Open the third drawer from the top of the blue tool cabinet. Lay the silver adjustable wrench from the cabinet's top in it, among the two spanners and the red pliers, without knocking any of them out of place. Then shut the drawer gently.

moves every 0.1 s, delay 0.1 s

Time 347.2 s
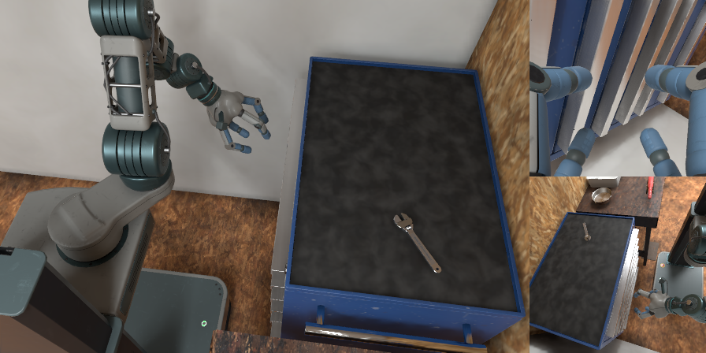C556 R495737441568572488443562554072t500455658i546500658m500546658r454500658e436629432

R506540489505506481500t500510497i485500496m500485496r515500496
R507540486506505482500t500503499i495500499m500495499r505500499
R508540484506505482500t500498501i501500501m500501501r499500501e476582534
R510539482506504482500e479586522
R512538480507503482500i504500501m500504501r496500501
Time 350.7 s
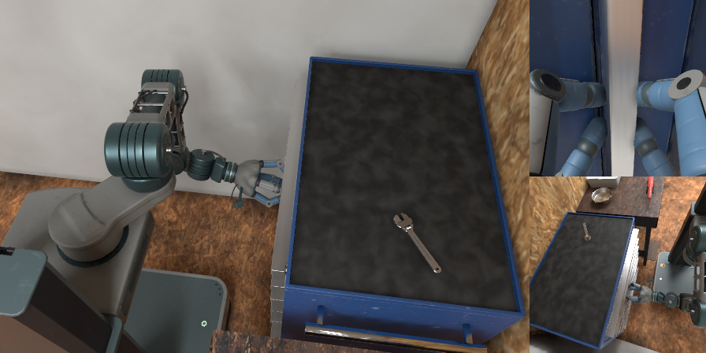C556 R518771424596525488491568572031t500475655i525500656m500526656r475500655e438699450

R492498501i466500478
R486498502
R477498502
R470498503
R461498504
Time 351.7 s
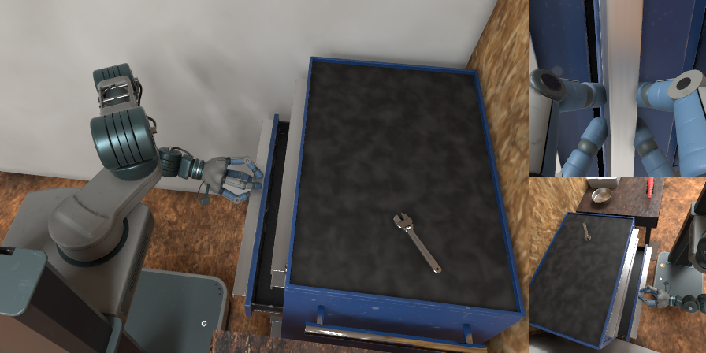C556 R489771427596524488492569572031t500475654i525500655m500525655r476500655e396698452

R443498507
R443498507
R443498506
R444498506
R446498506
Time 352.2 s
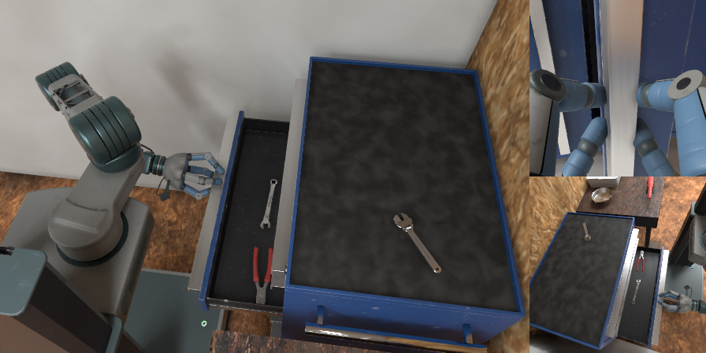C556 R461771431597523488492569572030t500476654i525500655m500525655r476500655e369694446

R450498506t500517491i469499480m500468480r531499480
R458498505t500514494i473499484m499473484r527499485
R466498504t500511495i476499486m499476486r523499487
R477498503t500510496i478499488m499478488r521499489
R485498502t500509497i479499489m499479489r520499490
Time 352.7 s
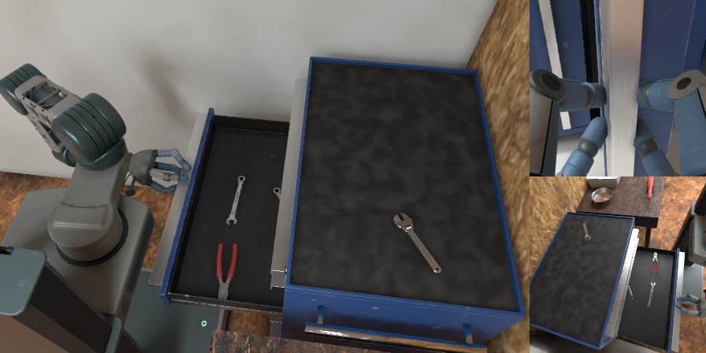C556 R439771434596524488492569572031t500475654i525500655m500525655r476500655e355690440

R492498501t500508497i480499490m499480490r519499491
Ri481499490m499480490r518499491
Rt500508497i481499490m499481490r518499491
Ri482499491m499482491r517499492
Rt500507498i482499491m499482491r516499492
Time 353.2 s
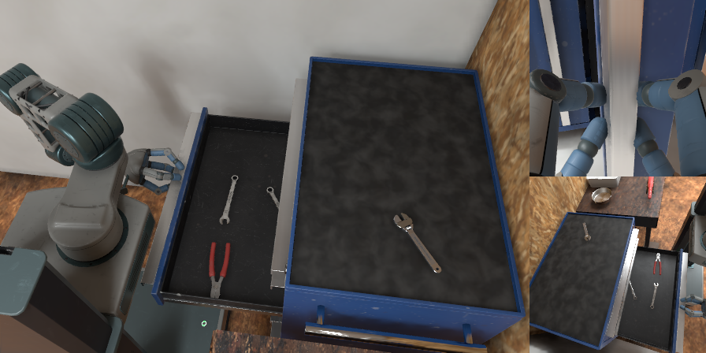C556 R436771434596524488492569572032t500475655i526500656m500526656r475500655e355689440

R500500500500500500500
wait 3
Rt500504498i489499495m500489495r510499495
Rt500501499i498500499m500498499r502500499
Rt500498500i502500500m500502500r498500500
Rt500496500i504500500m500504500r496500500
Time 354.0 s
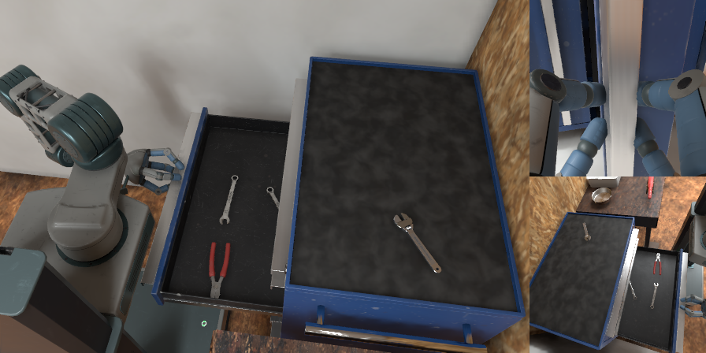C556 R436771434596523488493569572034t500474655i527500656m500527656r474500655e355690440

Rt500491501i508500500m500508500r491500501
Rt500485502i514500501m500514501r485500502
Ri514500501m500514501r486500502
Ri508500501m500508501r491500501
Rt500498501r497500501
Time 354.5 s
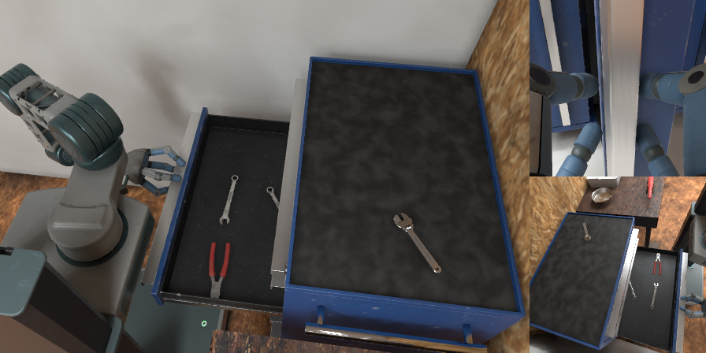C556 R436771434596524488492569572059t500461656i539500657m500539657r462500657e355689440

hold
R499499500500500501500
R496499500500500504500
R493499501501500508500
R490498501502500512500
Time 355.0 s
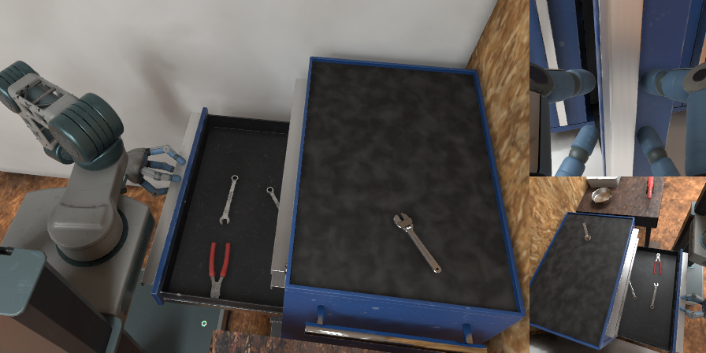C556 R435771434595528488489568572065t500459657i542500657m500542657r459500657e355687440

R488497502502500515500r499500500
R487493502502500517500t500499500
R489486502502500518500t500509500i491500500m500492500r510500500
R495476500502500519500t500512500i489500500m500489500r512500500
R504469500502501518500t500512500i489500500m500489500r512500500
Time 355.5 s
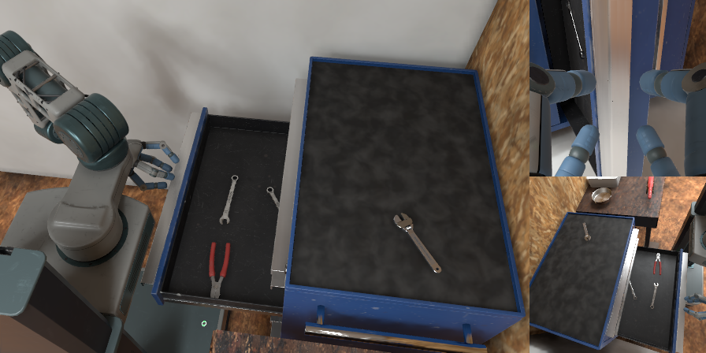C556 R429767435583554490470559575058t500462658i539500657m500539657r462500658e359666441

R513465500501503516500t500507500i489500500m500489500r511500500e558435491
R523465502500506513500t500505500i496500500m500496500r505500500e573442487
R533467504498511509500t500504500i496500500m500496500r505500500e581455488
R541468506496515506500t500501500i499500500m500499500e582468489
R545468506496516505500t500506497i490500496m500490496r511500495e577476486
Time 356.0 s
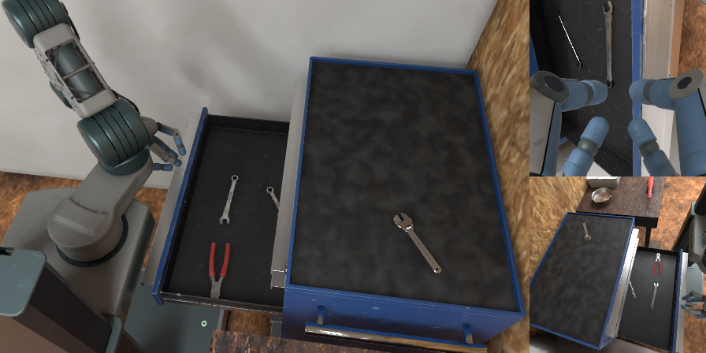C556 R441749436565574480467551580035t500474657i528500657m500528657r474500658e399632434

R547468503498516505500t500501500i499500500m500499500r502500500e568480483
R548467499499515504500t500507498i491500497m500492497r509500496e559481478
R547467495500514504500t500509496i487500494m500487494r513500494
R546467490502513505500t500499500i501500501m500501501r498500501
R546467486503511505500t500495502i506500503m500505503r492500503
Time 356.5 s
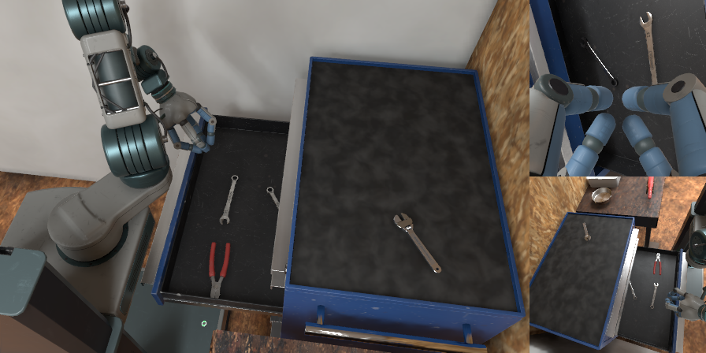C556 R465732434549579464483549586015t500482654i516500653m500516653r487500652e429621420

R545467483504510504500i509500505r488500505
R544468480505509504500
R543469478505509504500
R543470476506509503500
R542472475506508503500
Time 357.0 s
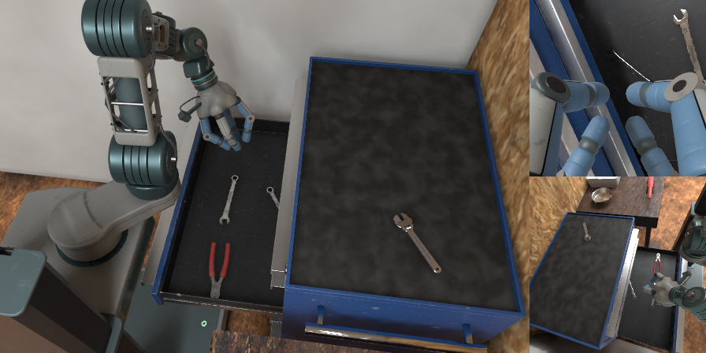C556 R487716423536586465494539592030t500476657i525500658m500525657r475500657e444615397

R542472473506508503500
R542474472507508503500
R542475471507507503500
R542477470507507503500
R543480469507507503500
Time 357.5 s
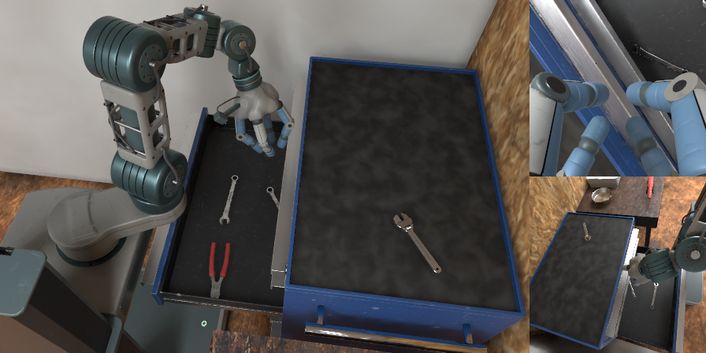C556 R509703408526592472505528596030t500475657i525500658m500525657r475500657e450613380

R544484468507506502500
R544487467506506502500
R545490467506506501500
R545492467506506501500
R545495466506506502500
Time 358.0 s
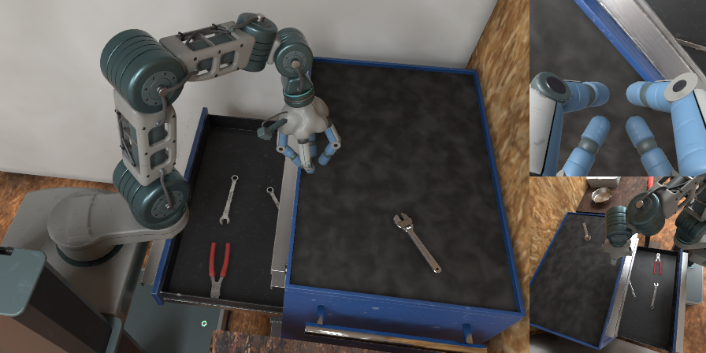C556 R529697393520596480514518597030t500475657i525500658m500525657r475500657e457614374

R545497466506506502500
R546499466506506501500
R545500465506505501500
R545501465507505501500
R545503465507506501500
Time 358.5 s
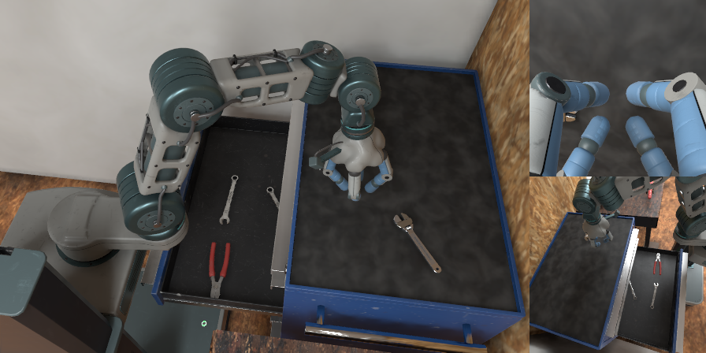C556 R555696373513599490525507597030t500475657i525500658m500525657r475500657e477620367

R545504465506506502500
R543504466506505502500
R540505469505505502500
R535506472504505502500
R528510481503504502500
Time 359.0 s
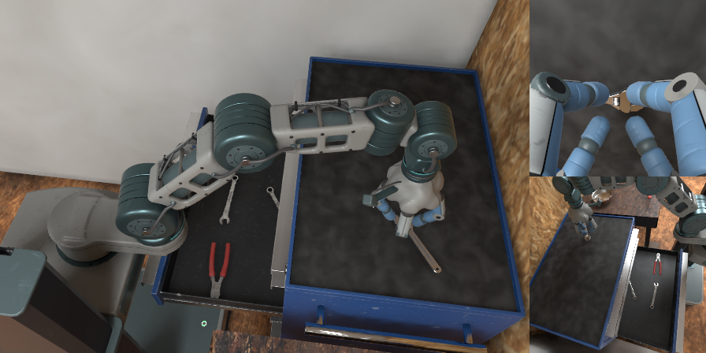C556 R576698356508600498534499594030t500475657i525500658m500525657r475500657e499637358

R520514488502502501500
R512514495
R506511498
hold
hold
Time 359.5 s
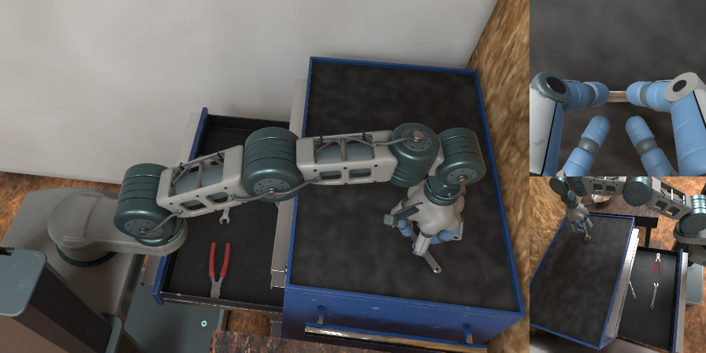C556 R581704352506600500536498593030t500475657i525500658m500525657r475500657e506647355

hold
R500500501
hold
hold
R500504500
R500508500
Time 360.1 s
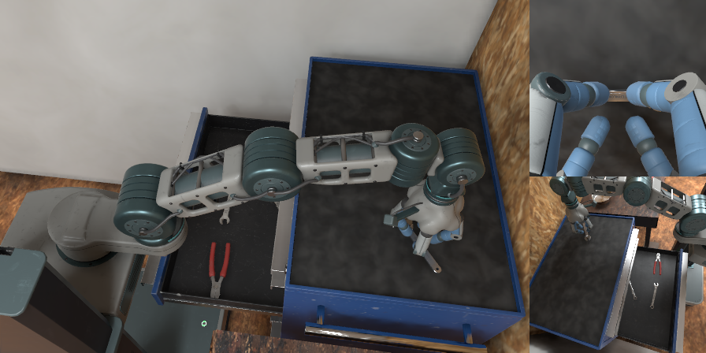C556 R582705353507600500536498593030t500475657i525500658m500525657r475500657e505647355

R500509499500499500500
R500508500
R499507500
R500506500
hold
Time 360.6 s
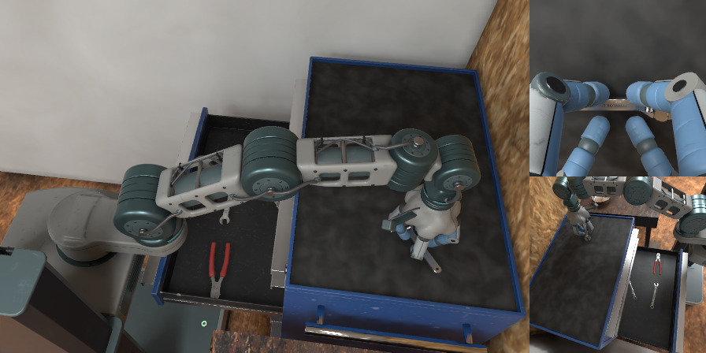C556 R582709353507600500535498594030t500475657i525500658m500525657r475500657e505646354

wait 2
Rt500504500i495500500m500496500r505500500
hold
Rt500504500i495500500m500496500r505500500
Rt500504500i495500500m500496500r505500500
Rt500504500i495500500m500496500r505500500
